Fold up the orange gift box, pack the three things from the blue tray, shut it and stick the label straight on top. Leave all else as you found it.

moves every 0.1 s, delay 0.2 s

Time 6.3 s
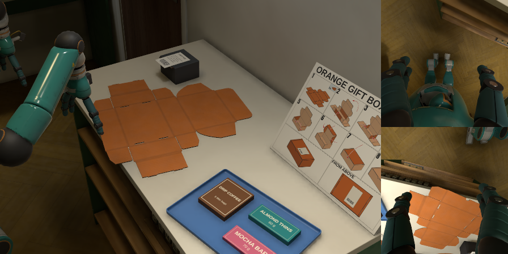C537 R424696517500600500426500567126t500425646i512574647m488574647e397673456 L347703594500600499574500433126t500575645i512426647m488426647e298660647

hold
R500498500 L500498500
R500493500e498491499 L500493500e502499500
R499486500e497484498 L500485499e503495499
R499479499e498481499 L500479499500500499500e502489498
R500474499501500499500e500482501 L499475500e501485497
R500476500e500481501 L500476500501500500500e499483497
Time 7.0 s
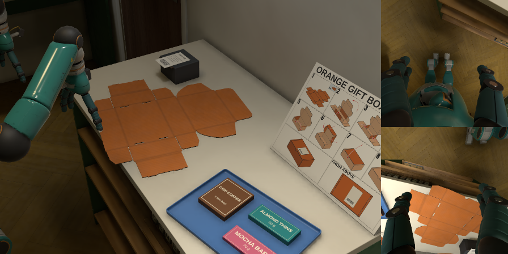C537 R424692517500600500426500567126t500425646i512574647m488574647e396669456 L347698594500600500574500433126t500575645i512426647m488426647e298659647

R500480500e500481500 L500479500501500500500e499482497
R500479499e499479500 L500479499e498481497
R499477500e498477499 L499478499e496479496
R499480500500500500500e498478499 L499480500e496480496
R499480500e497478498 L500480500500500499500e495480496
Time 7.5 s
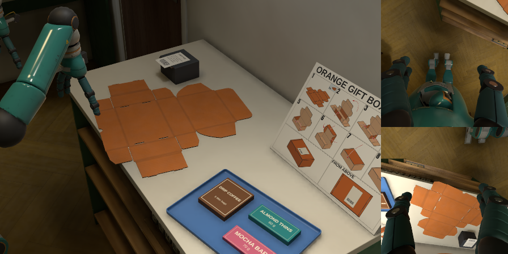C537 R424677516501600501426500567126t500425646i512574647m488574647e396656456 L347683593501600501574500433126t500575645i512426647m488426647e298647644

R500481499e496477497 L500481499e495480496
R500481499e496476497 L500480499e494479494
R500480500e495474497 L500480500501500500500e494478493
R500480500e493472497 L500480500e493479493
R499483500e492471497 L499483500e492480492
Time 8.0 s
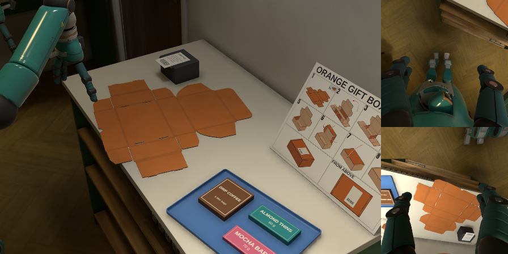C537 R424666516501600502426500567126t500425646i512574647m488574647e394643455 L347672593501600501574500433126t500575645i512426647m488426647e295635642

R500484501e491469497 L500484500e491481492
R501487501e489466498 L501487501499500500500e490483490
R502493501499500501500e488466499 L501493502499500501500e490488491
R502500502e492477502 L502501502498500502500
R502504502499500501500e497492503 L502505502
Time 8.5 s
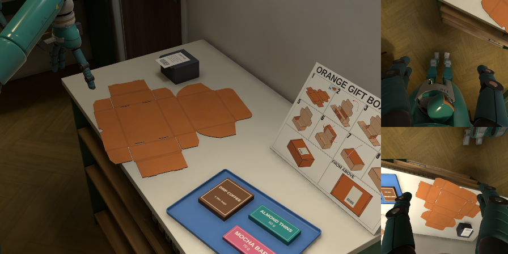C537 R424658516500600501426500567126t500425646i512574647m488574647e389625454 L347664593501600501574500433126t500575645i512426647m488426647e290625636

hold
L500497500
hold
hold
hold
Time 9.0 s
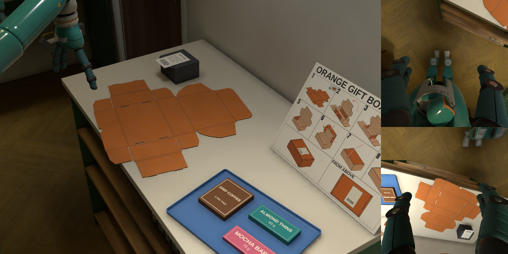C537 R424659517499600500426500567126t500425646i512574647m488574647e388623455 L348665594499600499574500433126t500575645i512426647m488426647e290626636

hold
hold
hold
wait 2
B504497495
B512492484
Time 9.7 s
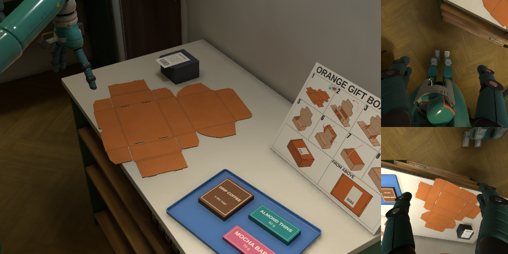C537 R424659517500600500426500567126t500425646i512574647m488574647e388623455 L347665594499600499574500433126t500575645i512426647m488426647e290626636

B522485471
B531478459
B538472449
B543467441
B547464435
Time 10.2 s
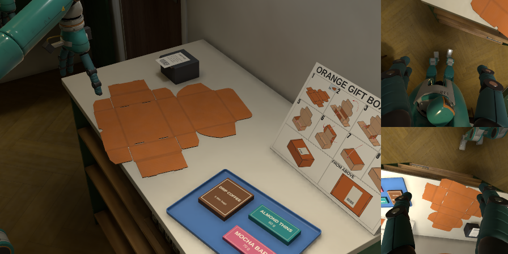C537 R434659505500600500433500574126t500425646i512574647m488574647e394623445 L366665590500600499567500426126t500575645i512426647m488426647e318626637

B549463432
B549463433
B546465437
B542468442
B537472449
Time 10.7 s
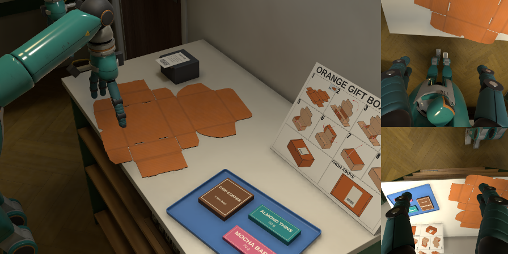C537 R456659471500600500453499588126t500425646i512574647m488574647e402623423 L411665570499600499547500411126t500575645i512426647m488426647e375626628

B530478459
B521485471
B511492484
hold
hold
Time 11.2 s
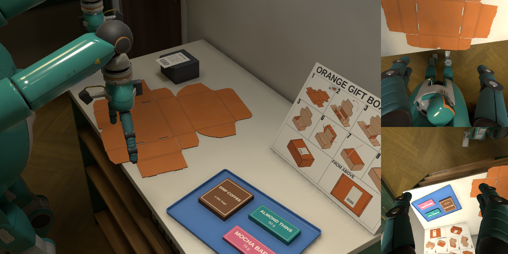C537 R465659448499600501467499595126t500425646i512574647m488574647e403623411 L435666552499600500532500405126t500575645i512426647m488426647e404626618

hold
hold
hold
hold
hold
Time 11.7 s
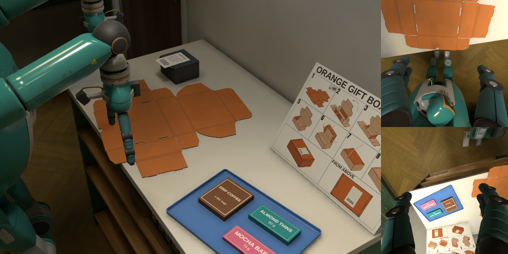C537 R465659447500600500468500595126t500425646i512574647m488574647e403623411 L435665552499600500532500405126t500575645i512426647m488426647e405626617

hold
hold
hold
hold
hold
hold
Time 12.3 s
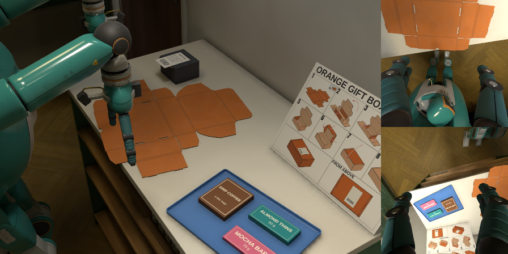C537 R465659447500600500468500595126t500425646i512574647m488574647e403623411 L435665552499600500532500405126t500575645i512426647m488426647e405626617

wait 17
R500501499500501500500
R500502498
R500503498501502499500
R500504497501503499500
R500505496501503499500
R500506497501503499500
R501507497501504499500
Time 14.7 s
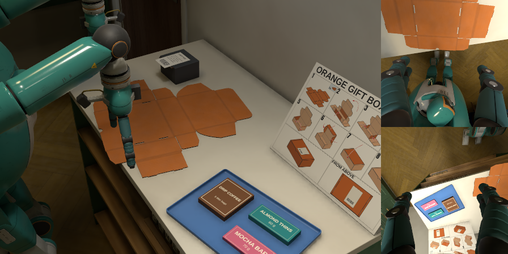C537 R465660446501600501472499596126t500425646i512574647m488574647e402625409 L435665552499600500532500405126t500575645i512426647m488426647e405626617

R501508497502504499500
R501509498502504499500
R501511498502505499500
R501513500503505500500
R501514502504504500500e499509493
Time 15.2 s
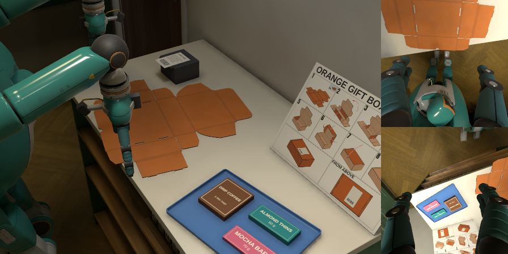C537 R465665444503600504479497598126t500425646i512574647m488574647e400628407 L435665552499600500532500405126t500575645i512426647m488426647e405626617

R502515504504504500500e501512493
R502516506504504500500e503514494
R502518509504504500500e504515495
R503519512504503500500e506514497
R503520515505503501500e508514499
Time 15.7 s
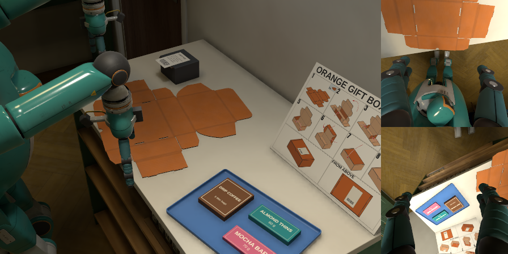C537 R466673446504599511487490599126t500425646i512574647m488574647e401634404 L435665552499600500532500405126t500575645i512426647m488426647e405626617

R503520519505502501500e510515500
R502519522505501501500e511515501
R502518526505500501500e512513502
R501518529504500502500e514512503
R500517531504499502500e516511506
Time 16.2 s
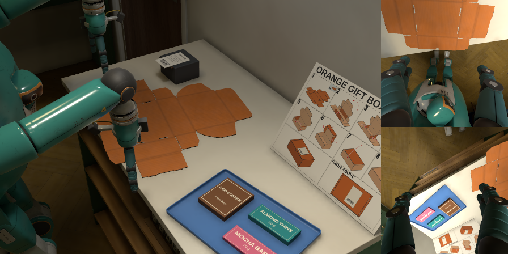C537 R467683455503598518491482598126t500425646i512574647m488574647e405640404 L435665552499600500532500405126t500575645i512426647m488426647e405626617

R499516533504498501500e516509507 Le500501500
R498515535503497502500e518506510
R496508536502497501500e518503511
R493515536502497502500e519505512
R493510535502496501500e516498512
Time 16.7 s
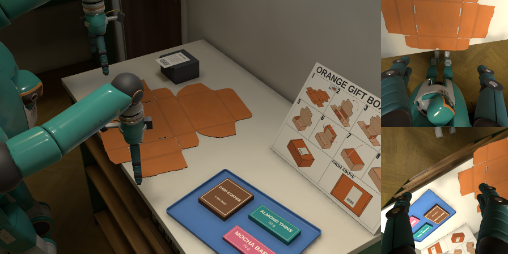C537 R467692474499597525488475596126t500425646i512574647m488574647e416646409 L435664551500600500532500405126t500575645i512426647m488426647e405626617

R492507534501496501500e517496514
R490508532500496501500e518495516
R490507530499495501500e517495515
R489505528499495500500e516493516
R488505525498496500500e514491515
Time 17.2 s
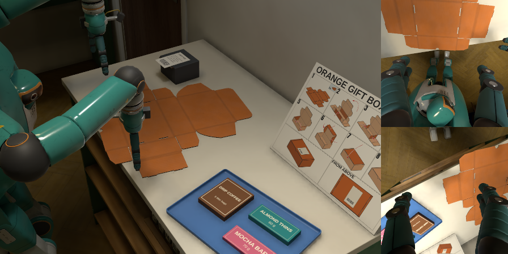C537 R463697493494597526482474595126t500425646i512574647m488574647e425645417 L435665552499600500532500405126t500575645i512426647m488426647e405626617

R488503522498497499500e512488516
R488503520498497499500e511488516
R489503516497497500500e510487515
R490504513497497500500e509488515
R491502511497497499500e507487514
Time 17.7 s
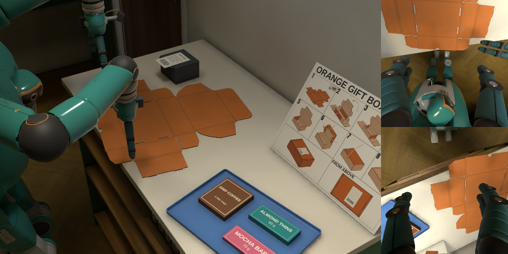C537 R456700506494598521475478594126t500425646i512574647m488574647e432639425 L435665552499600500532500405126t500575645i512426647m488426647e405626617

R491502509497498498500e505486512
R492503507497498499500e504487511
R494501505497498499500e503488509
R495500504497499499500e502489507
R495502502497499499500e502491506
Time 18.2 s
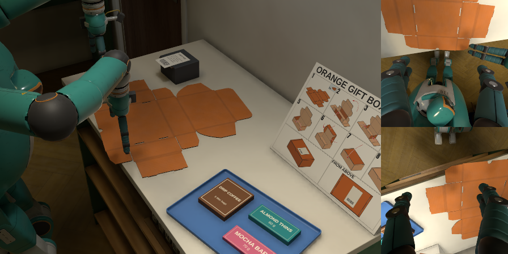C537 R452701511495599514470485594126t500425646i512574647m488574647e435631432 L435665552499600500532500405126t500575645i512426647m488426647e405626617

R496500502e501493506
R497501501499499499500e500494503
R498500501499500499500e500494504
R499500501499500500500
hold
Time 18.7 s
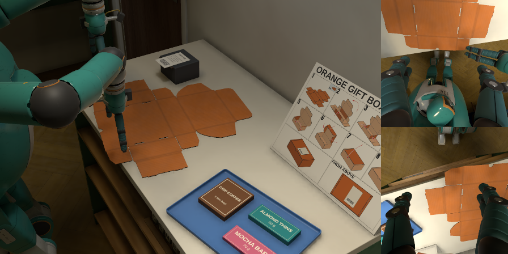C537 R450701512497599511469489594126t500425646i512574647m488574647e435628435 L435665552499600500532500405126t500575645i512426647m488426647e405626617

hold
hold
R500501500t500501500i500499500m500499500 L499502502t500499500i500501500m500501500
R500508503t500509500i500491500m500491500 L496514513t500491500i500509500m500509500e492497516
R500515507t500512500i500488500m500488500 L494527525499500500500t500488500i500512500m500512500e487503530
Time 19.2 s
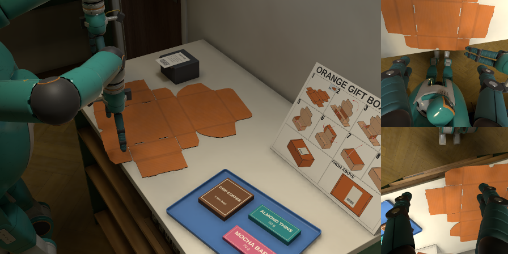C537 R450702512497599510469489594126t500425646i512573647m488573647e436628435 L435665552499600500532500405126t500575645i512426647m488426647e405626617

R501518509t500511500i500489500m500489500 L492532530498500499500t500489500i500511500m500511500
R501518509t500508499i500490499m500490499 L492533531498500499500t500492500i500511500m500511500
R501518508t500506500i500489500m500489500 L492532530498500500500t500493500i500511500m500511500
R500519507t500506500i500489500m500489500 L491532529498500500500t500494500i500511500m500511500
R500518508t500506500i500488500m500488500 L491533530498500499500t500494500i500511500m500511500
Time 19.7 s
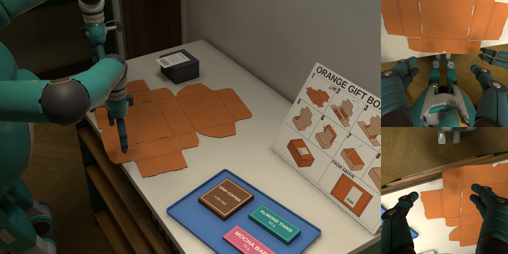C537 R450711516496599510469490594098t500441646i512556647m488556647e440632440 L431682567500600497532497405098t500559646i512444647m488444647e398633634

R501518508t500507500i500489496m500489496 L492532530t500494499i500511496m500511496
R501518509t500508500i500489491m500489491 L492532530498500500500t500493500i500511492m500511492e479524526
R501517507t500509500i500487485m500487485 L492532529t500492499i500513485m500513485
R500514505t500509496i500496493m500496493 L492533530499500499500t500491496i500505493m500505493
R500511503t500509492i500497493m500497493 L492533530499500499500t500491493i500504493m500504493
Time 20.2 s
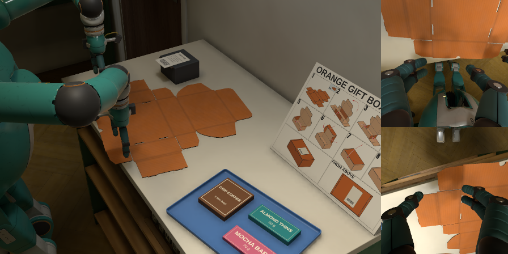C537 R451721520497599510469490594068t500451646i512536638m488536638e444637445 L427700583501600494532493405069t500549646i512463639m488463639e386645650

R500510501t500509489i500498496m500498496 L491532529498501499500t500491490i500502496m500502496
R500510500t500507491 L492532529
R500509501 L493531526499500499500t500496494
R500509501t500502496e502501503 L494530523t500497495
R500508500t500502498 L496525515499500500500t500497496
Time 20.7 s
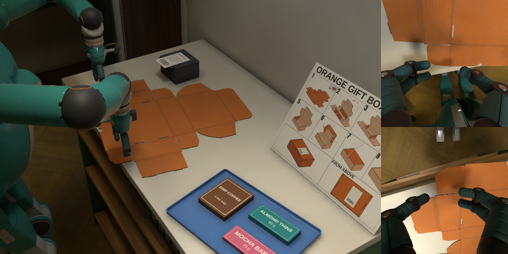C537 R451726521497599510469490594050t500465634i512532631m488532631e445640447 L422718599503600491531491405051t500536634i512468631m488468631e372654660

R500508500t500503501i500497499m500497499 L498522507t500496501i500503499m500503499
R500508500t500499501i500501500m500501500 L499519502t500501502i500500499m500500499
R499508499t500500497 L500517499t500499500i500501500m500501500
R499505500t500500497 L500511499t500500497i500498501m500498501
R500502500
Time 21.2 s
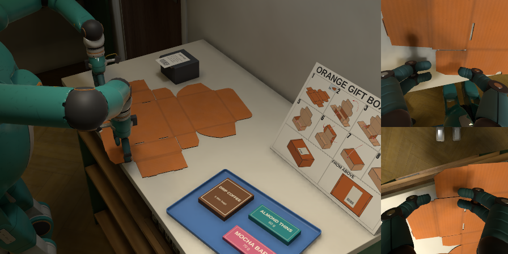C537 R451731521497599510469490594048t500466632i512531630m488531630e446642448 L421730603503599490531490406047t500534633i512469630m488469630e369660662

Li500499500m500499500
hold
R500501500 L500501500
R501509502 L499510500
R502517504 L499519499
R502518504 L499520499
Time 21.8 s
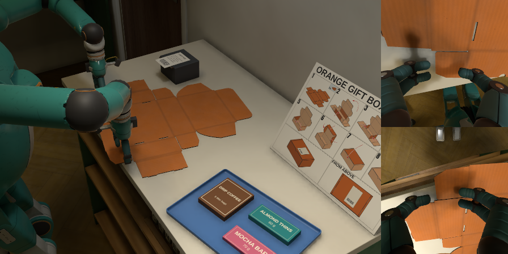C537 R451733522497599510469490594048t500467630i512532630m488532630e446643449 L421732603503599490531490405048t500533630i512468631m488468631e369661662

R501513502 L500515499
R500507501 L500509499
hold
hold
Li500499502m500499502
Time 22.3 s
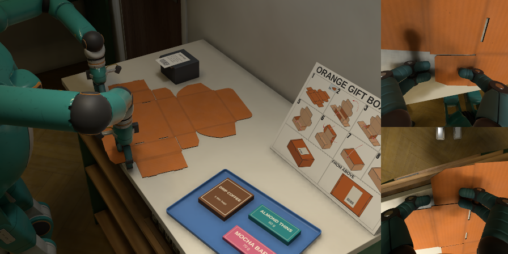C537 R451738523497600509469490594048t500467628i512532630m488532630e448646451 L421738603503600491531491405048t500533630i512468629m488468629e369664661

Li500499503m500499503
R499502503t500500503 L501503496
R498501506 L502502493m500499504
R497501509t500500503 L503502490i500499503
R497501509 L503502491
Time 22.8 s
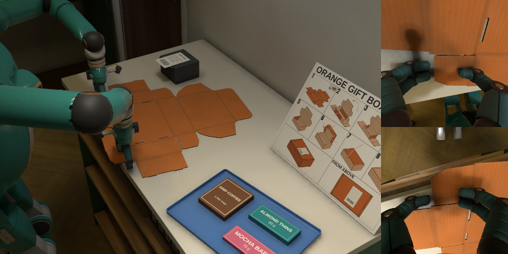C537 R451738524497600509469491595049t500466629i512532630m488532630e448646452 L421738602503600492531491405049t500533630i512468630m488467630e371664660

R498498506502500501500 L502499493498500499500e502498499
R498495504503500501500t500502502 L501497495497500499500
R496494503 L498495496i500503501m500503501
R494494502502500501500t500505499 L496494495497500499500i500504500m500504500
R494493501 L495494495i500505499m500505499
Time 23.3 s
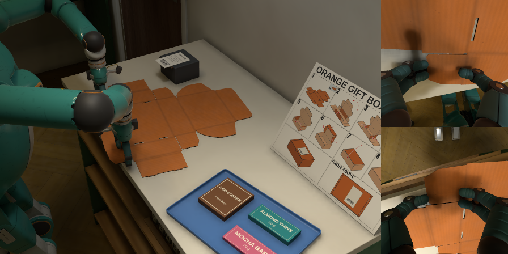C537 R450736526497599510469489594052t500463632i512532630m488532630e448646452 L422736600503599490532490406052t500533630i512464633m488464633e371664660

R494493501502500501500t500507498 L496494496i500506498m500506498
R495493502t500507498 L498493496498501500500i500507497m500507497
R497491503502500500500t500508497 L500491496i500507497m500507497
R498486507504500501500t500508496 L502486493497500499500i500508497m500507497
R497481510505500502500t500509496e498489498 L503481490495500498500m500507497
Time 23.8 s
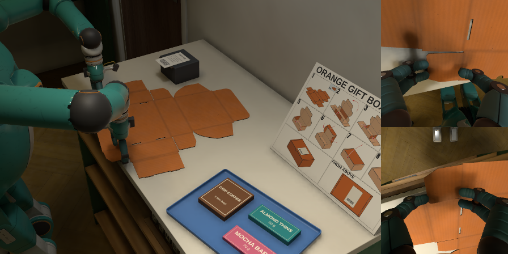C537 R448733525496599512469487594052t500463632i512532630m488532630e447644450 L420733599504599488531487406051t500533630i512465632m488465632e370662661

R495479514505500502500t500510498 L504479486495501498500i500508497m500508497
R494481516504500501500 L505482484495501499500
R495490512503499501500t500510499 L504490487i500508499m500507499
R497498507 Lm500506500
Rt500506501 L501502496
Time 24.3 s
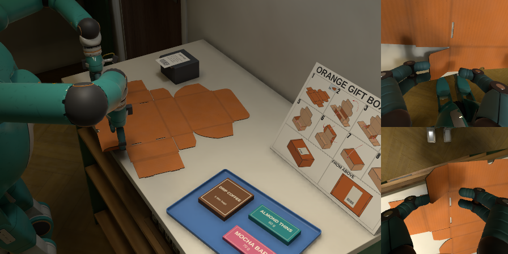C537 R446723530495598518469481593047t500468629i512532630m488532630e446639450 L421723594506598482531481407047t500533630i512470629m488470629e370658661

Rt500503502 Li500503501m500503501
Rt500501503 Li500502502m500502502
Rt500499504 Li500501502m500501502
R500505499t500498504 L499504500m500500503
R504509488t500498504 L496509513i500500503
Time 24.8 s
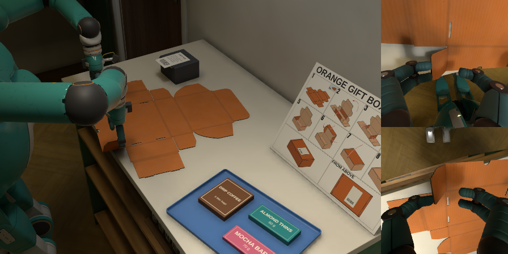C537 R446722530494598518469481593043t500472627i512532630m488532630e446639450 L421723594506598482531481407045t500533630i512471629m488471629e371658661

R507517478 L493516523i500500502m500500502
R506529481504501501500t500499502 L493528521496500498500i500499501m500499501
R502534490506501502500t500498499 L496535510494500497500i500498500m500498500
R498524505504500502500t500497498 L501524494i500498499m500498499e499512499
R495505517502499500500 L506505483498499500500m500498499
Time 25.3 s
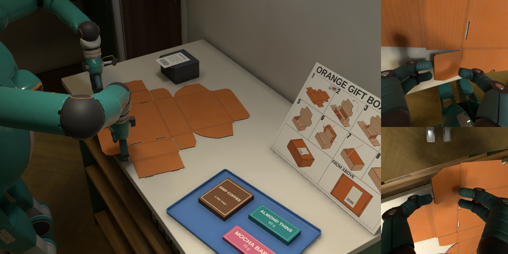C537 R448734523492597523470476592046t500469631i512532630m488532630e444646442 L419734601508597477530476408046t500533630i512470631m488470631e361663665

R493484521501497499500 L509484480499497501500
R490473520501494499500e504485514 L508474479499494502500
R488475525501490498500 L511474474500491502500
R486486531501488497500 L513485468499488503500
R485498534501487497500t500501500 L515498466499487504500
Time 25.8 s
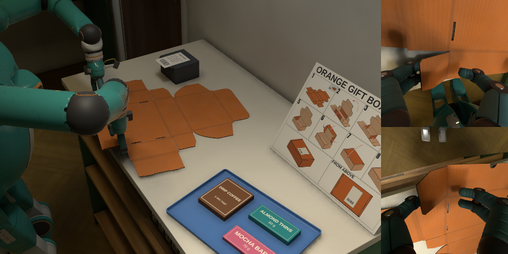C537 R445728532492597525464474589049t500466630i512532630m488532630e446644448 L423728592508597475537474411048t500533630i512468630m488468631e368662662

R485510533501487497500 L515511467499487504500
R487524527501488497500 L512524473498487503500m500503500e523517480
R490530518501490497500t500502499 L508529482499489502500
R495520509501494498500 L504520491499494501500m500503500
R499502502t500501500 L501502497
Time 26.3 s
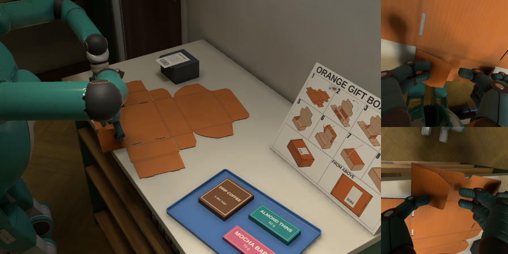C537 R437734549492597524441476577048t500467629i512532630m488532630e451649467 L430734575508597476560476423048t500533630i512468630m488467631e384669651

R501479498500501501500e498484495 L500480501500501500500i500500502
R505459495499503501500 L499460505502503500500
R510452489497507500500t500500501 L498452513504507499500m500499500
R516461483494510501500 L498461521505511499500
R531477482494511501500 L511477532505511499500
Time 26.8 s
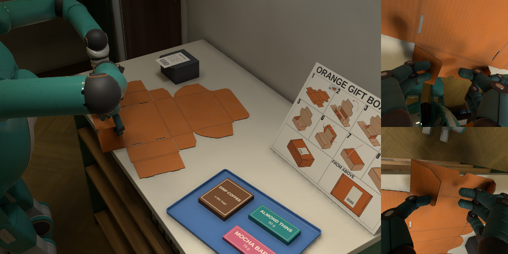C537 R439721547493597522444478579048t500467629i512532630m488532630e450640464 L430721577507597478557478421048t500533630i512468631m488469630e384661652

R545492482495510501500 L524492541505509500500
R551501482496509501500e499500492 L530499544504508500500
R551503485496508500500 L532501542504508500500
R551508491497506499500 L534508538504507500500
R551513497498505499500 L538514533503506500500
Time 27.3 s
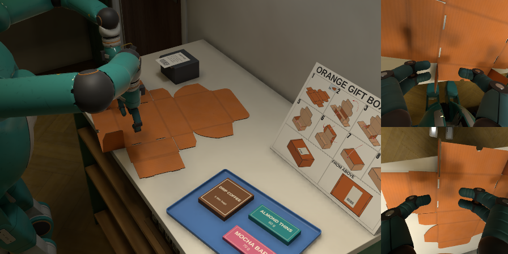C537 R461715538495599515460484590048t500467630i512532630m488532630e449637459 L441715598505599485542484410048t500533630i512468631m488468630e382656654

R551517500497505500500 L540518531503505500500
R551518500497504499500e506516525 L540518530503504500500
R550518500498504499500e505516528 L539517529503504499500
R545518500498504499500 L535518526503504499500
R531522501 L524522517
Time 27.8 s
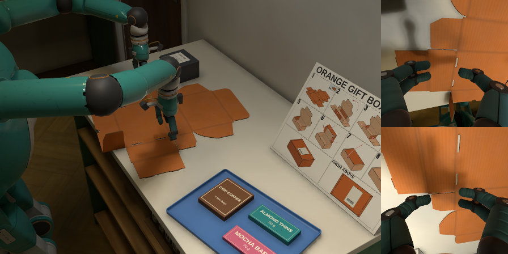C537 R489723537496599511467488594048t500467630i512532630m488532630e452646470 L462723615503599489533488406048t500533630i512468631m488468630e391661646

R517523503 L514523508
R507515502 L506515502
L502505500
hold
hold
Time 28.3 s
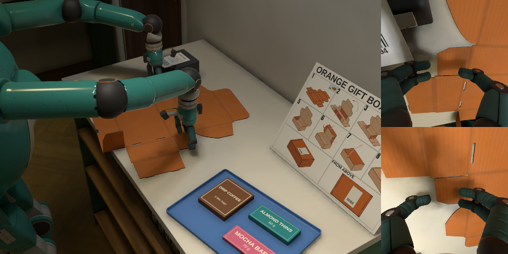C537 R498731537496599510469489594048t500467630i512532630m488532630e452654477 L470731620503599490531490406048t500533630i512468631m488468630e395665641

hold
R500502500 L500501500
R499509501 L499508498
R497517502 L498516496
R498518502500499500500 L498518496
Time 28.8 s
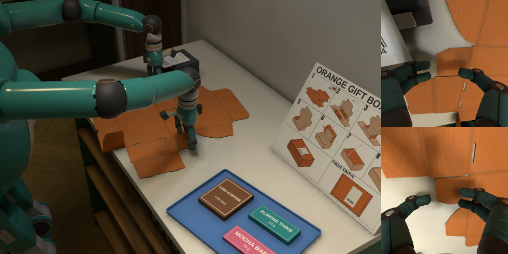C537 R498733537497599510469490594048t500467630i512532630m488532630e452655478 L470733620503599490531490406048t500533630i512468631m488468630e395666640

R499513502 L499513498
R499507501t500499500 L500507499
hold
L500505499
Rt500499502 Li500499501m500499501
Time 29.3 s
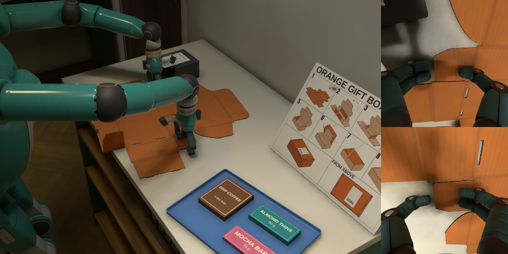C537 R497738538497600509468490594048t500467628i512532630m488532630e452658479 L469737619504600491532490406047t500533630i512469630m488469630e395668639

Lm500499502
R498503504t500499503 L501503496i500498502
R497502507 L502502493m500498502
R496501510t500499503 L503502490m500499502
R496501510t500500503 L503501490m500499502
R497498507502500501500 L502498494498500500500
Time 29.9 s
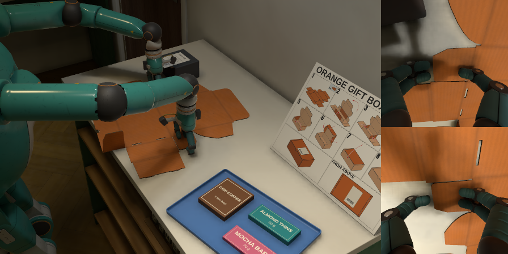C537 R497737539497600509468491594049t500466629i512532630m488532630e452658480 L470737617503600491532490406049t500533630i512467630m488468630e396668638

R498495505 L501495496i500501501
R498489504503500501500t500504501 L501489496497500499500i500503500m500502501
R498483505504500501500t500505500e500489495 L502482495496500498500m500503500
R497478507505500501500e499487496 L503478493496500498500i500505499m500504499
R496478510505500502500t500507498e499489498 L503478490495500499500m500505499
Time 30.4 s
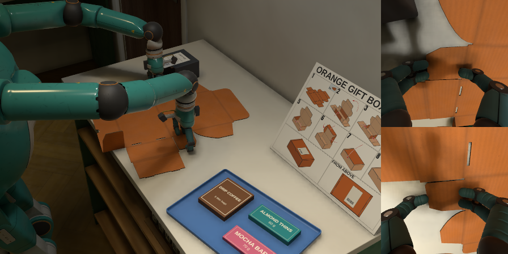C537 R496734541496599511469488594053t500463632i512532630m488532630e452655479 L470734615504599488532488406052t500533630i512464632m488464632e396666640

R495480514505500502500t500508497 L504479486495500499500i500506498m500506498
R495484515504499502500t500508497 L504484485495500499500i500507498m500507498
R495489513t500509497 L504490487i500507498m500507498
R497498508502500501500 Li500507499m500507499
Li500505499m500505499
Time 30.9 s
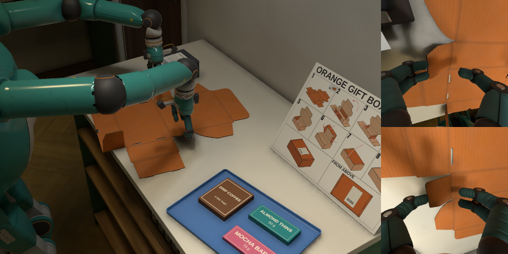C537 R494723546494598518469481593050t500465630i512532630m488532630e452650479 L472723611506598482532481407049t500533630i512467631m488466631e396662639

Li500504500m500504500
Rt500503502
hold
Rt500501503 Li500502501m500502501
R502507493 L498507507i500501502m500502502
